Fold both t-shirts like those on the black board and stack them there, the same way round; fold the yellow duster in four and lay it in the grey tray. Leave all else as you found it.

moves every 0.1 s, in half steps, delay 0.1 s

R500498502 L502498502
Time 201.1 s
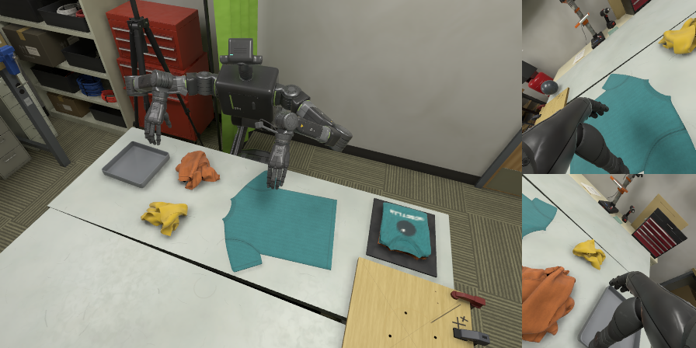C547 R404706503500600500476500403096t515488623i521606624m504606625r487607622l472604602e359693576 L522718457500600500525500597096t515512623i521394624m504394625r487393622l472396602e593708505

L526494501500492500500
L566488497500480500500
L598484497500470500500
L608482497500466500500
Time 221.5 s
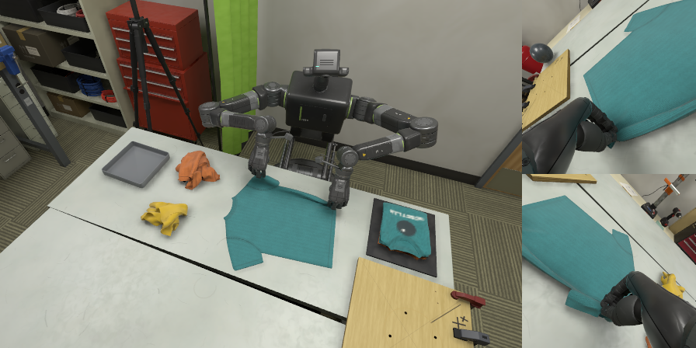C547 R512733471504599515476516404000t515541625i522551626m505551625r488547622l472549609e453700532 L583745443504599516524483596000t515458625i522449626m505449626r488453622l473451609e663675477

R497482482
L500498500
hold
hold
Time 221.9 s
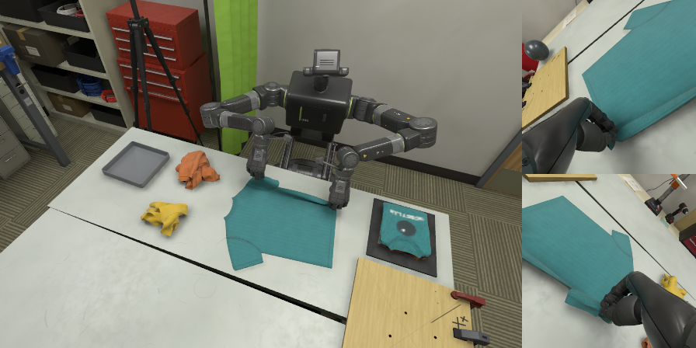C547 R511730467505598520476521405000t515541625i522551626m505551625r488547622l472549609e455699529 L583744442505598520524480595000t515458625i522449626m505449626r488453622l473451609e662675477

hold
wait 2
L502500502
hold
hold
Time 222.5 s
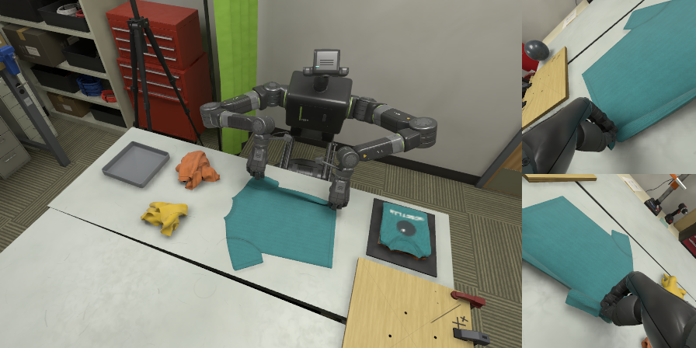C547 R511730467505598520476520405000t515541625i522551626m505551625r488547622l472549609e454699529 L583744442505598520524480595000t515458625i522449626m505449626r488453622l473451609e662675477

hold
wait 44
R495496484504500500500 L498494496508500498500
R492494466508500498500 L496492490516500497500
R488492453510500498500 L497490486522500495500
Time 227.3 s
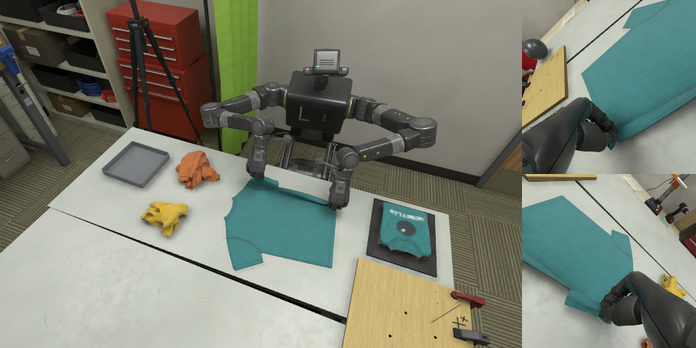C547 R510729465505598521476522405000t515541625i522551626m505551625r488547622l472549609e455699529 L583744442506597523524477594000t515458625i522449626m505449626r488453622l473451609e662675477

R490492453510500498500 L497492486522500495500
R490490455508500498500 L497490488522500495500
R490492457508500498500 L497492488520500495500
R490500459508500498500 L499494488520500495500
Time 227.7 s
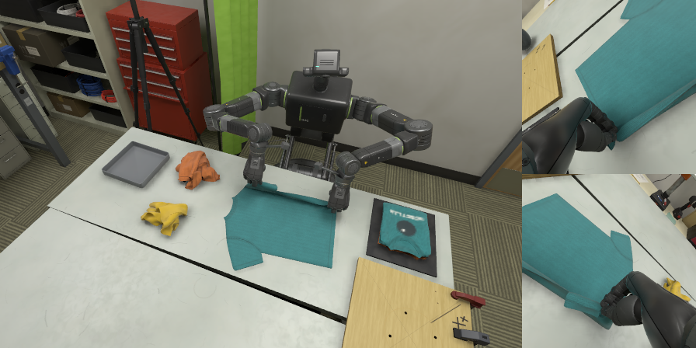C547 R508728456507596528477529407000t515541625i522551626m505551625r488547622l472549609e459697523 L582743439509592537523462590000t515458625i522449626m505449626r488453622l473451609e657676475

R490510463508500498500 L499500488518500495500
R492514466506500498500 L499500488518500495500
R492514468506502498500 L497500488518500495500e465506488
R494512468506502498500 L496500490518500495500
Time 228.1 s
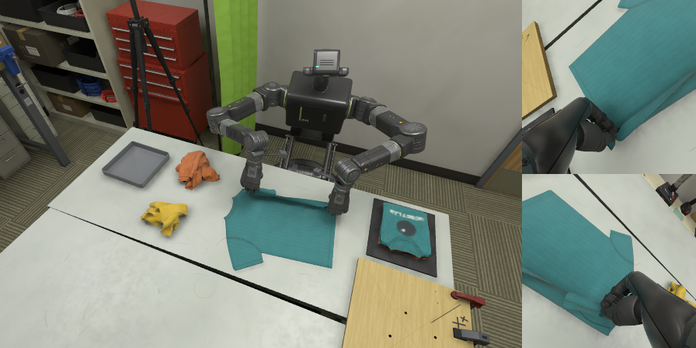C547 R506730449508594533477534409000t515541625i522551626m505551625r488547622l472549609e463697519 L582743437512586549521450584000t515458625i522449626m505449626r488453622l473451609e652678472

R494514468506500498500 L498500490518500495500
R492512468506500498500 L498500490518500495500
R494514468506500498500 L498500490518500495500
R493518470506500498500 L496504490518500495500
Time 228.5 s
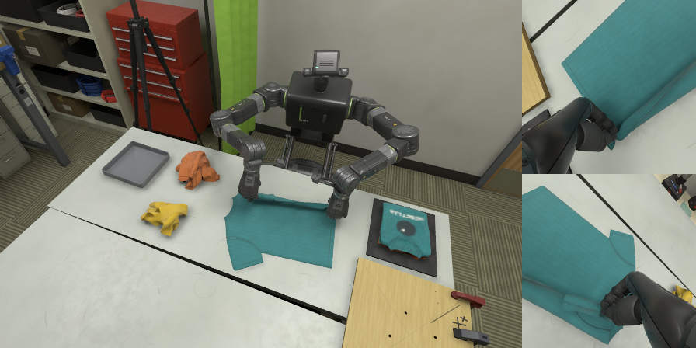C547 R504733442510592538477539411000t515541625i522551626m505551625r488547622l472549609e468698514 L581743435515579559519439577000t515458624i522449626m505449626r488453622l473451609e645680470

R493524470506500498500 L496504490518500497500
R493528472506500498500 L496506490518500497500
R493528472506500500500 L498504490516500495500
R493526472506500500500 L498504490518500495500
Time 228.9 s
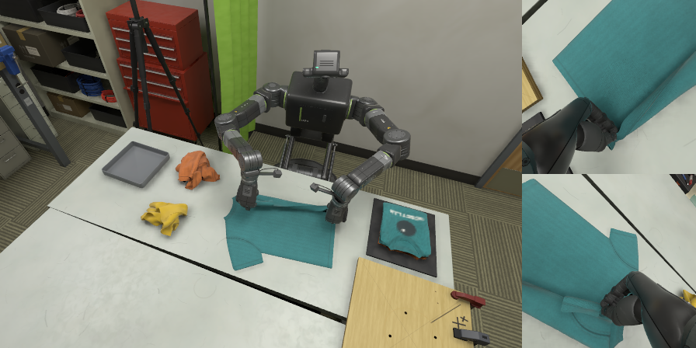C547 R503738436511590543478544413000t515541625i522551626m505551625r488547622l472549609e473699510 L581744433517570569517429568000t515458624i522449626m505449626r488453622l473451609e638683468

R493526472506500498500 L498504490518500495500
R493526472506500498500 L498506490518500495500
R493526474506500498500 L498506492516502497500
R495516484504500500500 L498502496510502498500
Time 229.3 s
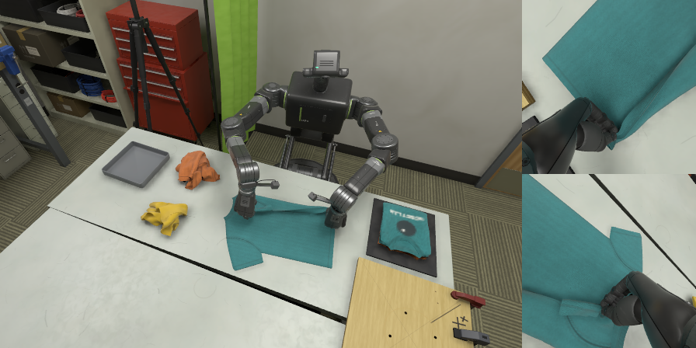C547 R501744430512587547478549415000t515541625i522551626m505551625r488547622l472549609e480700505 L580745431520560577514420559000t515457624i522449626m505449626r488453622l473451609e628688467

hold
hold
L502498504
hold
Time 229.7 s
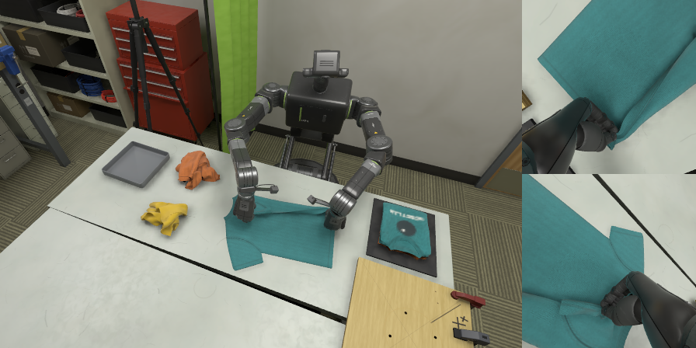C547 R501746429512587548479550416000t515541625i522551626m505551625r488547622l472549609e484700503 L580745430520558579515418556000t515457624i522449626m505449626r488453622l473451609e623690467

hold
hold
R502498504
L502498506
hold
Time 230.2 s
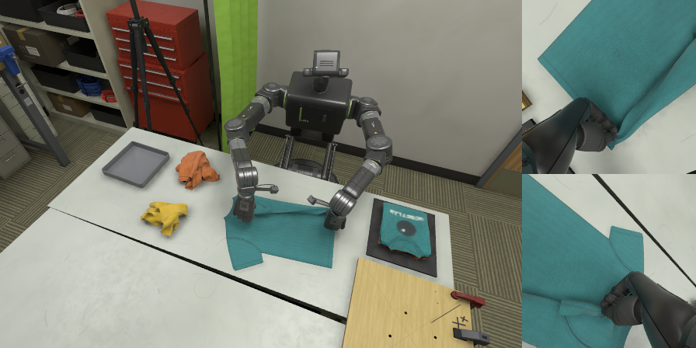C547 R501746429512587548478550416000t515541625i522551626m505551625r488547622l472549609e484700503 L580745430520558579515418556000t515457624i522449626m505449626r488453622l473451609e623690467

hold
hold
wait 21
Rt504526488i498485494m500495497r500503500l499502500 L500496502t503475488i497514494m500507496r500497500l499498501
R502496502t502508495i499499498m499504499r500506499l499509501 Lt501493496i498500498m499497498r500493500l498491501
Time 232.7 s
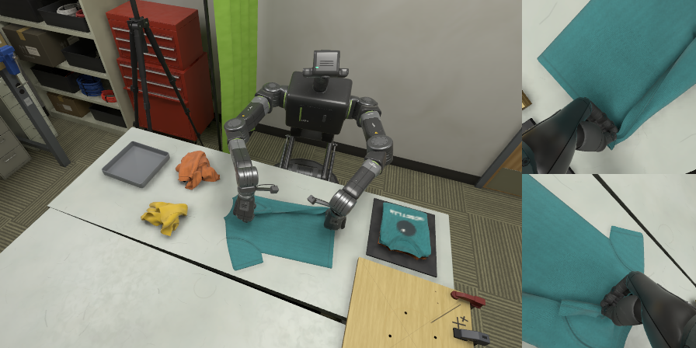C547 R501746429512587548478550416000t515541625i522551626m505551625r488547622l472549609e484700503 L580745431520558579515418556000t515457624i522449626m505449626r488453622l473451609e624690467

Rt500490499i499515501m499513500r500517500l499515501 Lt500511500i499493499m499491499r500484500l499484500
Rt500481501m500511499r500513500l501516500 Lt500516500i501487500m500485500r500487500l500484499
Rt501480503i499512501m500511501r500508500 Lt501518501i501485500m500486500r500493499
Rt500490501i498506499r500506500l501506499 Lt500509500i501491500m500493500r500493500l501495500
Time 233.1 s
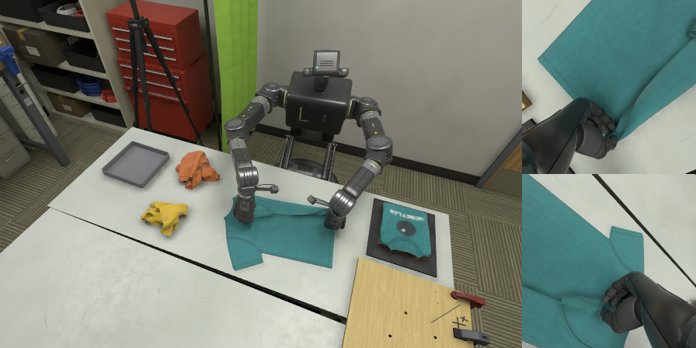C547 R501746429512587548478550416015t515533624i523562626m504563625r488562622l472565610e484700503 L580745430520558579515418556015t515468624i521438626m504437625r488438622l472435609e623690467

Rt500497500m500502500 Li500498499m500499500r500495500
Lt500499500i500501500
R500498502i500501500
hold
hold
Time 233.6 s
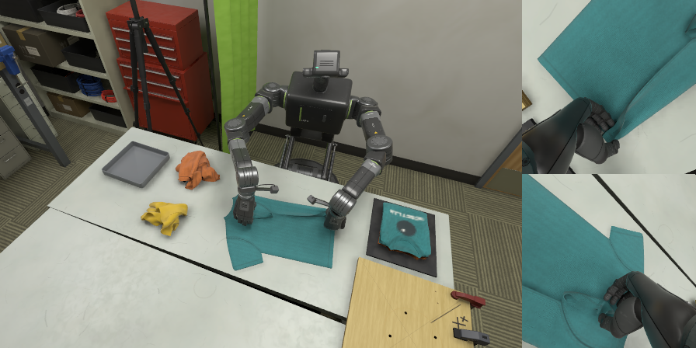C547 R501746428512587548478550416024t515527624i521566625m504566625r487567622l472569609e484700503 L580745430520558579515418556025t515473624i521433626m504434625r488433622l472432609e623690467

L502498502
R500496502 L502496502
R500496500
L500496502
hold
R500496502
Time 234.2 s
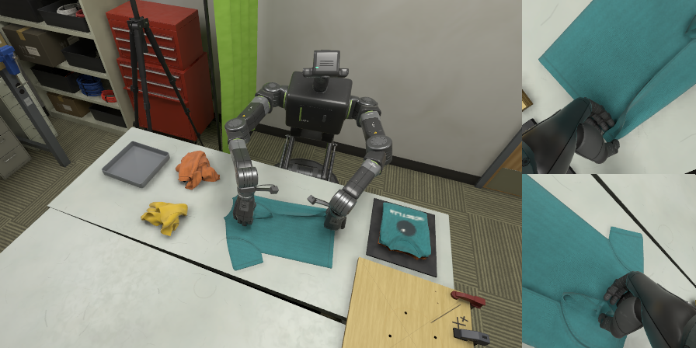C547 R501745428512587548478550416024t515527624i521566625m504566625r487567622l472569609e485700503 L580745430520558579515418556024t515473624i521433626m504434625r488433622l473432609e623690467

R500496500 L502496502
R500496496498500500500 L500496496498498500500
R500494492494500502500 L498494490496498502500
R498492490490500502500 L497494488492500502500
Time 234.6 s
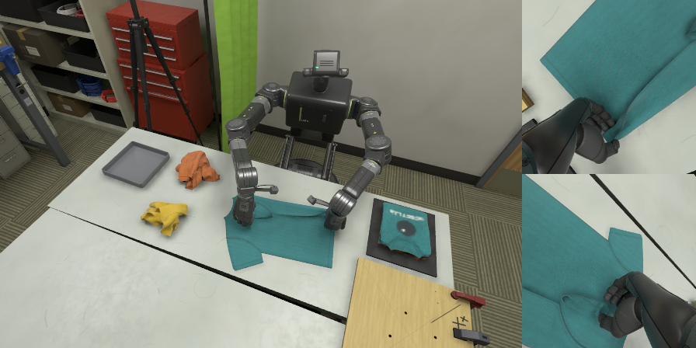C547 R500745427512587547478549416024t515527624i521566625m504566625r487567622l472569609e485700502 L580744429520558579514419557024t515473624i521433626m504434625r488433622l473432609e622690467

R496492490490500504500 L497492488490502502500
R496492490490500502500 L497492486490500502500
R497492488490500504500 L497494486492500502500
R497492488490500502500 L497494488492500502500
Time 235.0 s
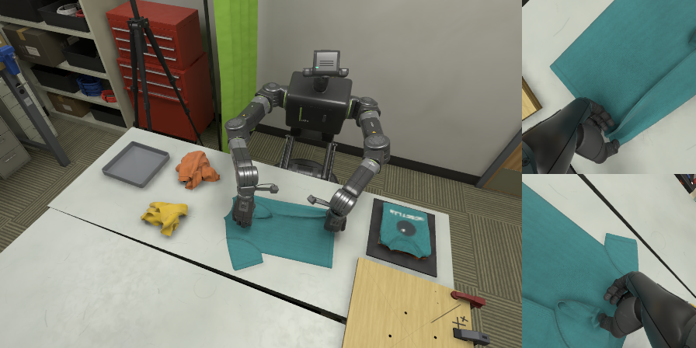C547 R500744424511590542478543412024t515527624i521566625m504566625r487567622l472569609e484699503 L579744426519563575515423561024t515473624i521433626m504434625r488433622l473432609e621690468

R497492488490500504500 L497494488490500504500
R498484490486500503500 L499484484484500505500
R498474490482500505500 L499474482474500507500e530468501
R496466490480500505500 L499464480468500508500e542458504
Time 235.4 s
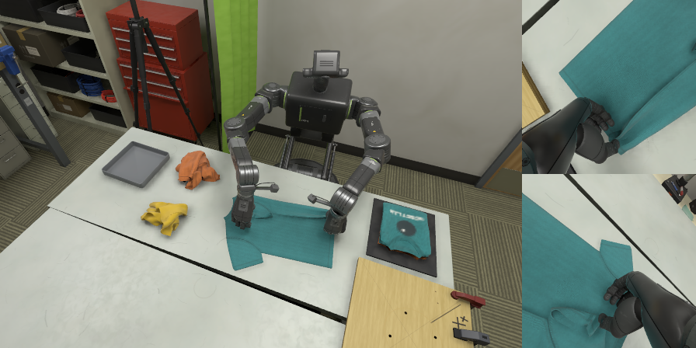C547 R499742421508594534477535409024t515527624i521566625m504566625r487567622l472569609e483699503 L578742422518570569517428568024t515473624i521433626m504434625r488433622l473432609e621689468

R498464490480500505500 L499464482466500508500
R498466490478500505500 L499464478466500508500
R499466488478500505500 L497466478464500508500
R497466488478500503500 L497464478464500508500
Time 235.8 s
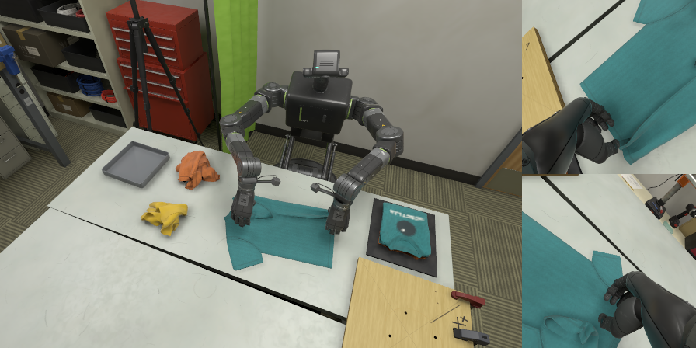C547 R498736418505598520476521405024t515527624i521566625m504566625r487567622l472569609e479697506 L577736417513585551521447582024t515473624i521433626m504434625r488433622l473432609e630680469

R496466490480500503500 L497464480466500508500
R498474494484500503500 L499474486476500507500
R500486498
L500496500
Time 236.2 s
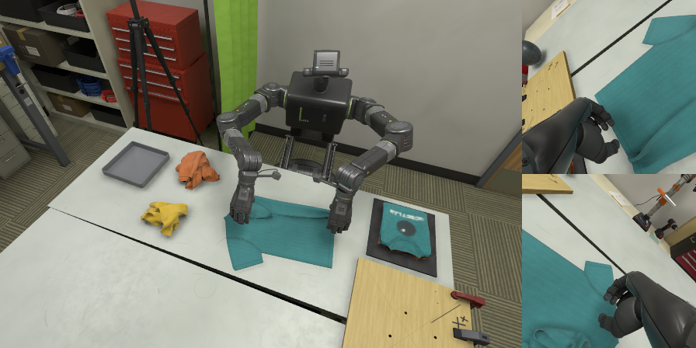C547 R498731415502600508476508403024t515527624i521566625m504566625r487567622l472569609e475696508 L576731412509594533523466591024t515473624i521433626m504434625r488433622l473432609e638675470

hold
hold
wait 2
L502496504
hold
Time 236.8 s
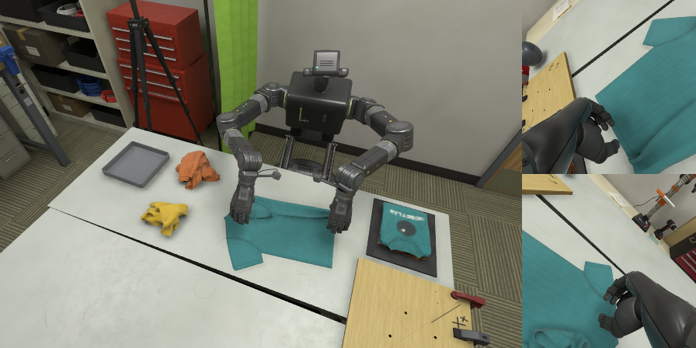C547 R497731415502600508476508403024t515527624i521566625m504566625r487567622l472569609e475696508 L576731412509594533523466591024t515473624i521433626m504434625r488433622l473432609e638675471

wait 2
R511504527498500502500 L507506520490498502500e528488509
R520512551496500502500 L514514541480498505500e559478517
R525516569494500502500 L519518557474500507500
R525518567494500502500 L519518557476500507500
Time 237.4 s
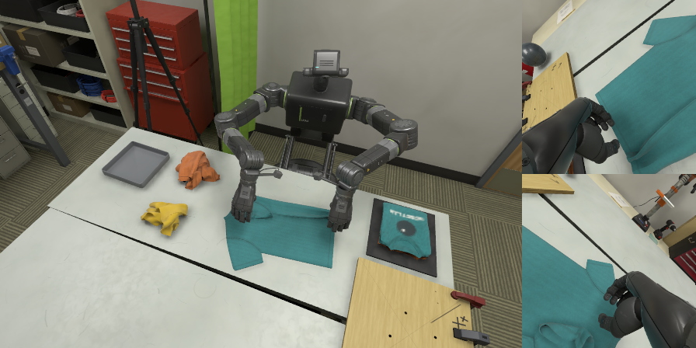C547 R499732419501600507475507403024t515527624i521566625m504566625r487567622l472569609e471697511 L577732415507596527523472593024t515473624i521433626m504434625r488433622l473432609e644672472

R525516565494500500500 L517518553476500507500
R523518565496500500500 L519520553476500505500
R523518565496500502500 L517522555476500505500
R523518561494500502500 L515520553478500505500
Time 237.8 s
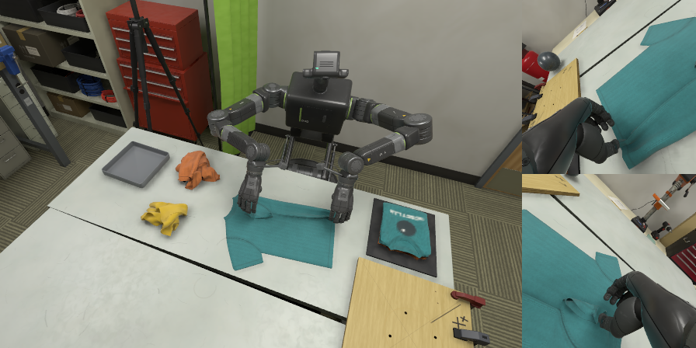C547 R504736432501600502475502403024t515527624i521566625m504566625r487567622l472569609e463701518 L581737425503599510524489596024t515473624i521433626m504434625r488433622l473432609e657670477

R518522547 L512522541486500505500
R509526528 L509524526e512506503
R503530516 L505528516500500500500
R505532516 L501526514
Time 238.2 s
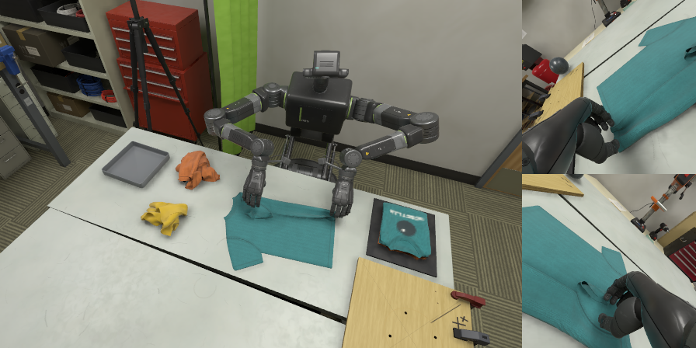C547 R507740441500600499475499403024t515527624i521566625m504566625r487567622l472569609e459703523 L583741433500600500524500597024t515473624i521433626m504434625r488433622l473432609e663671479

R505532518 L503528516
R503526514 L503524514
R500516500 L502516504
R495506484 L498506492
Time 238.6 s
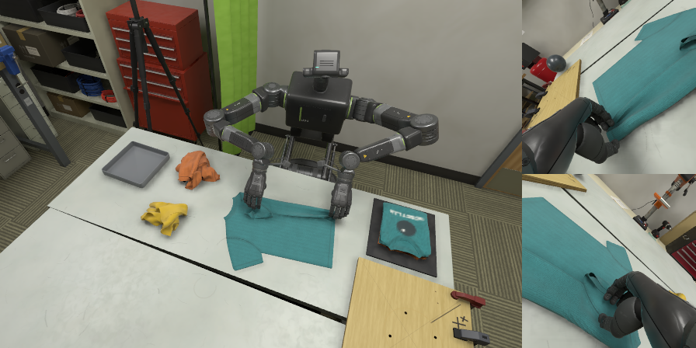C547 R508747444500600500475500403024t515527624i521566625m504566625r487567622l472569609e458706525 L584747435500600500524500597024t515473624i521433626m504434625r488433622l473432609e664673478

R493500474 L497500484
R493500472 L495498482
R495498472 L495498484
R493496474 L497498484
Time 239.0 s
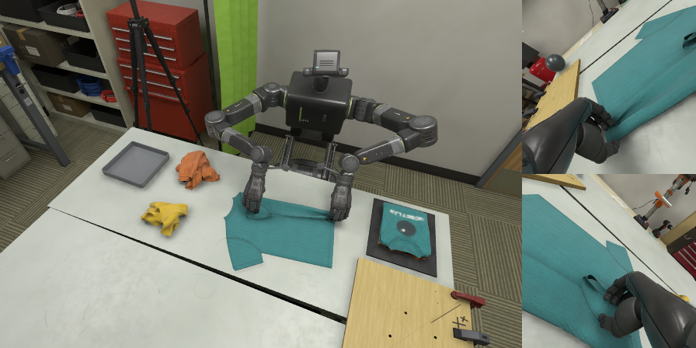C547 R507748440500600500475500403024t515527624i521566625m504566625r487567622l472569609e460707523 L583748433500600500524500597024t515473624i521433626m504434625r488433622l473432609e662674477

R493496474 L497500484
R493496474 L497500482e486496495
R495498474 L495500484e486496495
R493498474 L495498482
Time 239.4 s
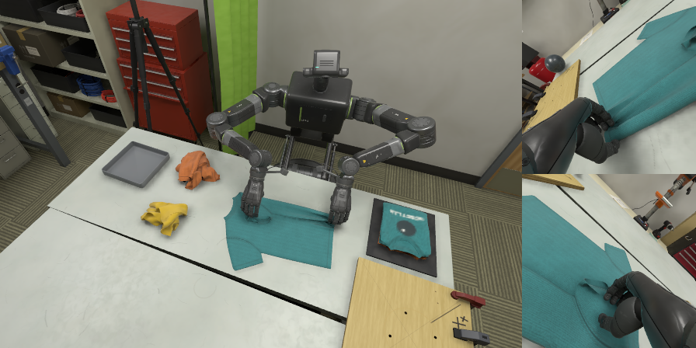C547 R506748434500600500475500403024t515527624i521566625m504566625r487567622l472569609e462706520 L582748429500600500524500597024t515473624i521434626m504434625r488433622l473432609e661674477

R493500474 L495500482
R493496474 L495498480
R493496476t500502500i500499500r500496500l500496500 L495498480
R495498476t500507499i500496499m500499500r500495500l500495500 L495498480
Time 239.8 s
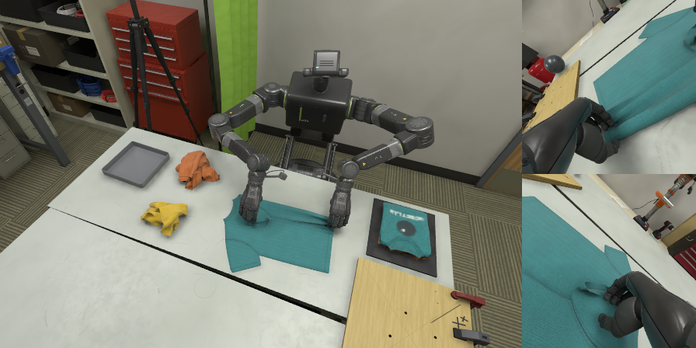C547 R504748428500600500475500403024t515527624i521566625m504566625r487567622l472569609e464706518 L581749425500600500524500597024t515473624i521434626m504434625r488433622l473432609e658674476

R495498476t500501500i500499500m500500501r500498500l500498500 L495498480
R493498476t500498501i500501501r500503500l500503500 L495498480
R493498476i500502501 L495496478
R493498476r500503500 L495498478
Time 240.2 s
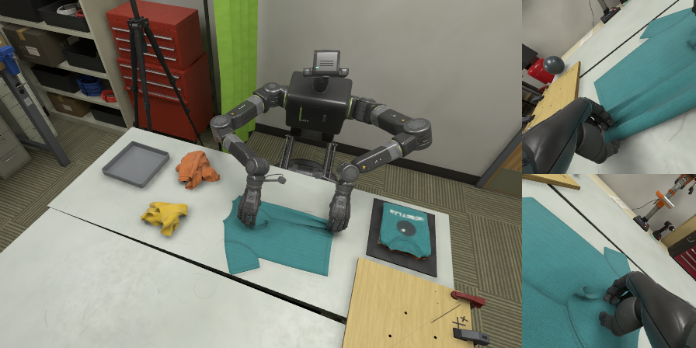C547 R503748423500600500475500403021t515529624i521565625m504566626r487564622l472566609e467706515 L580749421500600500524500597024t515473624i521434626m504434625r488433622l473432609e656675475

R495498476 L495498480
R495498474 L495498480
R493498474 L495498480
R493496476 L495496478
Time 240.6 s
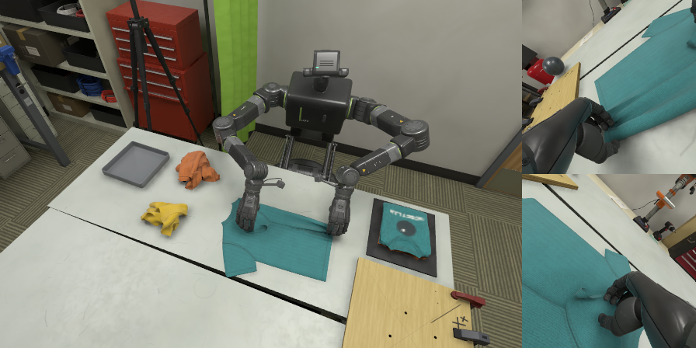C547 R502749418500600500475500403024t515527625i521566626m504566626r487567622l472569609e470706512 L579748416500600500524500597024t515473624i521434626m504434625r488433622l473432609e654677473

R493488474 L493488478i500500499e482498495
R493478472 L491478476e480492497
R493472470 L491472474
R491468470 L491468472i500500501
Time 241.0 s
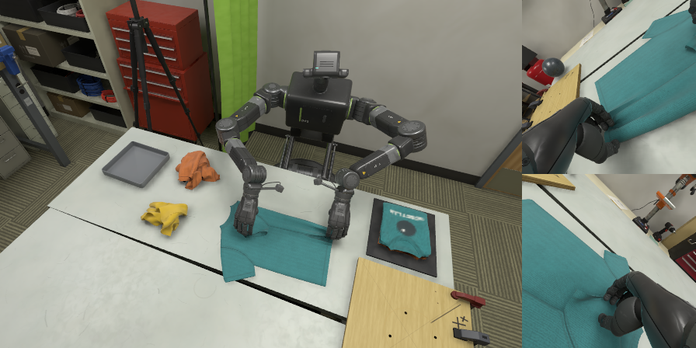C547 R500747412500600500475500403024t515527625i521566626m504566626r487567622l472569609e474705509 L578747411500600500524500597024t515473624i521434625m504434625r488433622l473432609e651676473

R493472470 L491472474
R493476472 L491472476
R495482482 L495480486
L498490496
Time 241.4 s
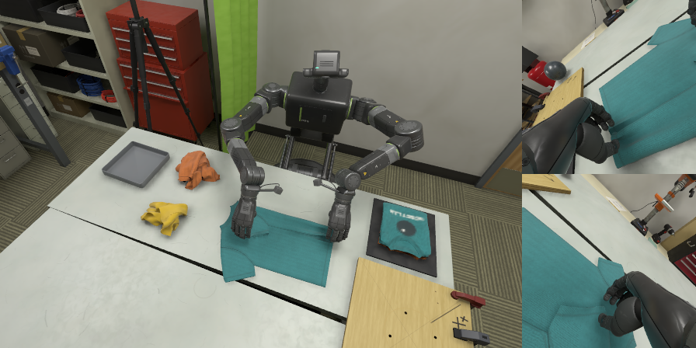C547 R499742406500600500475500403024t515527625i521566626m504566626r487567622l472569609e480702505 L576742406500600500524500597024t515473624i521434626m504434625r488433622l473432609e648676472

hold
hold
R500498502
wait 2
L500498500
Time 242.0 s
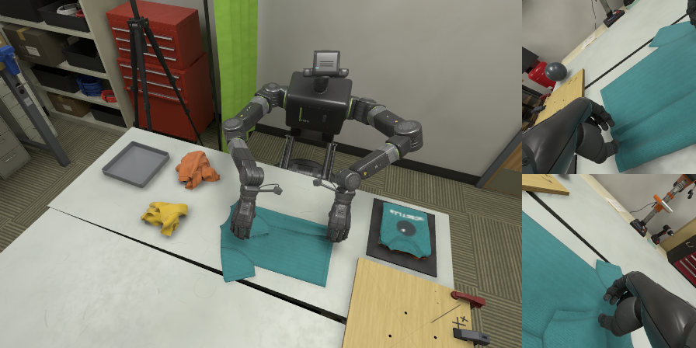C547 R498741405500600500475500403024t515527625i521566626m504566626r487567622l472569609e481701505 L575741405500600500524500597024t515473624i521434626m504434625r488433622l473432609e647676472

hold
hold
hold
R505498528t500504499i500498499m500498499r500497500l500497500 L497502512i500502500r500503500l500503500
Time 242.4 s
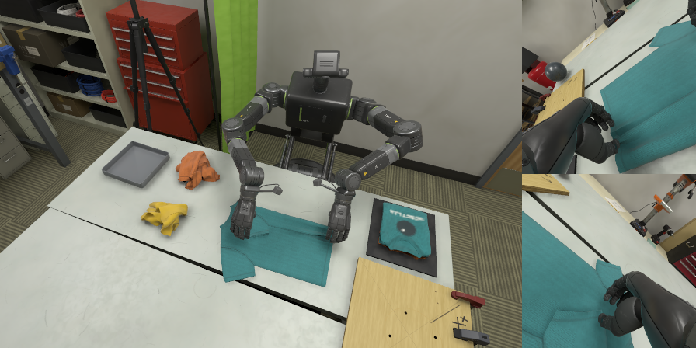C547 R498741405500600500475500403024t515527625i521566626m504566626r487567622l472569609e481701505 L575741405500600500524500597024t515473624i521434626m504434625r488433622l473432609e647676472

R507500552t500509498i500495499m500497499 L495506520t501493498i500505498m500502499
R509500571t500503500i500498500m500499500 L493506526t500499500i500502500m500502500r500502500
R509500569t500507498i500497499m500498499 L493504526t500496499i500503499
R509500569t501511497i500494498m500497499 L493508526t501487496i500507498m500503499
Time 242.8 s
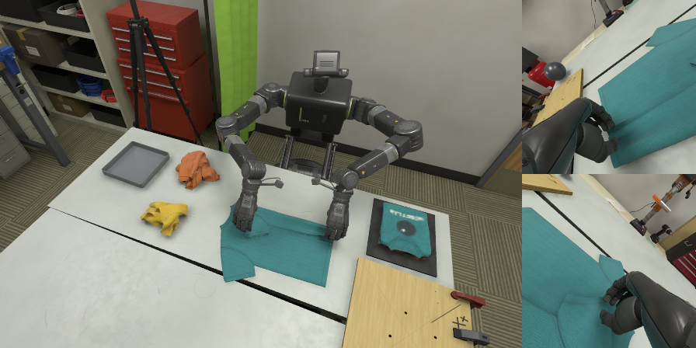C547 R500741414500600499475499403016t515533624i521563625m504564625r487564622l472566609e473702509 L574742408500600500524500597019t515470623i521437625m504435625r488436622l472434609e647675472

R509502569t500497500i500501500m500499500 L495508524t500501501i500499500m500501500
R509502569t500493502 L493508524t500499500i500500501m500501499
R509502565 L493508524t500493498i500504499m500503499
R508508548 L495510518t499503502i500498501m500500501e494498500
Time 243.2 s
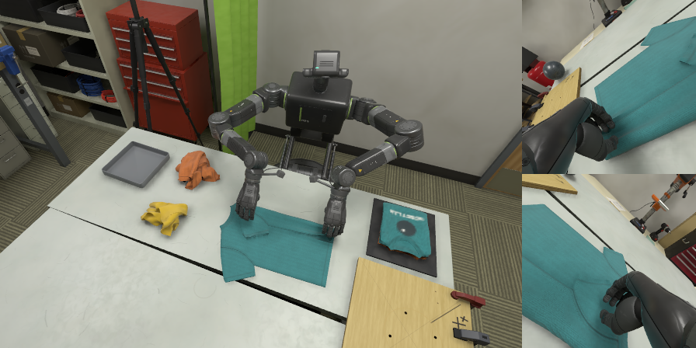C547 R502742427500600499475499403015t515532624i521562625m504563625r487564622l472566609e465703517 L573744412500600500524500597013t516466623i521439625m504437624r488436622l472434609e648675472

R506516532 L500512510t499506502m500499501
R505522520 L500514504
R505524518 L502516502
R505524516 L500514502
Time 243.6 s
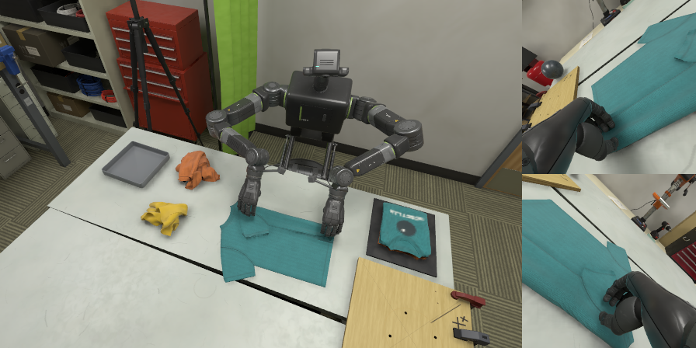C547 R503746433500600499475499403017t515531624i521563625m504563625r487564622l472566609e461704521 L573747414500600500524500597017t515469624i521437626m504437625r488436622l472434609e648675472

R505520518 L502512506
R505512526 L505508520
R506504534500498500500 L508502532
R508500538 L510498543500498500500
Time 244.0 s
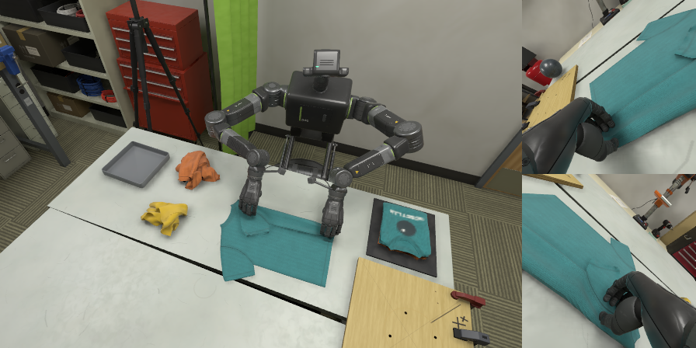C547 R504749437500600499475499403017t515531624i521563625m504563625r487564622l472566609e460706523 L573749416500600500524500597018t514470624i521436626m504437625r488436622l472434609e648676472

R510500539 L510500545
R508500538502498500500t499499500 L510500545500498500500i500500499e514490507
R508498538 L510498545500498500500e512490507
R508498538500498500500 L510498545e510490506
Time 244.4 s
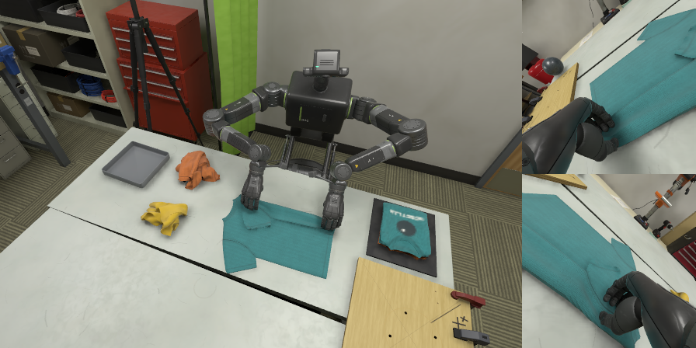C547 R505749445500600500477500403017t515531624i521563625m504563625r487564622l472566609e457707526 L575749424500600499523501597018t515470624i521436625m504436625r488436622l472434609e652675473

R508498536500498500500 L510498543500498500500i500501500
R508498536 L510498543500498500500
R508498538500498500500 L510500545
R508498538500496500500 L510498545502498500500
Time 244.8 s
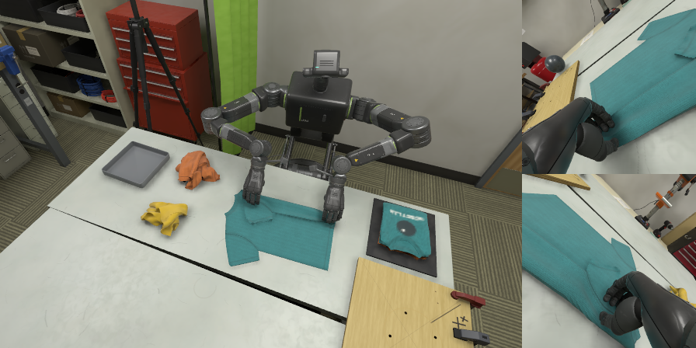C547 R507749452500600500478500403017t515531624i521563625m504563625r487564622l472566609e454707530 L577749432500600499522501598018t515470624i521437625m504436625r488436621l472434609e655673475

R508498538t500498500 L510498545
R508498536 L510498543500498500500m500500501e504494506
R508498538500498500500t500498501 L510498543500498500500
R508498536 L510498543
